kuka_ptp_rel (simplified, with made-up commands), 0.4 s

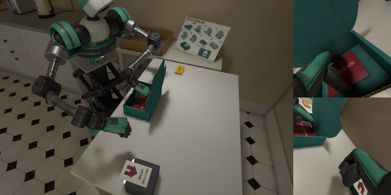R joints 62 49 -34 69 95 -72 -53, 631 -318 871, 10 14 -99, 57 80 17, 0, tips 21 44 80, 17 48 124, 6 43 74, -10 40 66, -22 39 60. L joints 89 12 -101 96 39 -92 110, 506 -40 768, 4 1 -100, -94 -35 -4, 96, tips 15 10 123, 20 -106 123, 4 -105 125, -13 -105 122, -28 -106 101. Torso joints 188. Base. Camera 967 -558 1476, -47 55 -69, 76 65 1

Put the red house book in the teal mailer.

L: PTP_REL {A1 -0.09, A2 -0.01, A3 -0.03, A4 -0.01, A5 -0.09, A6 0.01, A7 0.04}
L: SET_thumb({thumb_x 3.4, thumb_y 15.3, thumb_z -2.1})
L: SET_index({index_x -0.4, index_y -6.8, index_z -2.7})
L: SET_middle({middle_x 0.3, middle_y -12.8, middle_z -0.8})
L: SET_ring({ring_x -1.0, ring_y -5.2, ring_z -1.1})
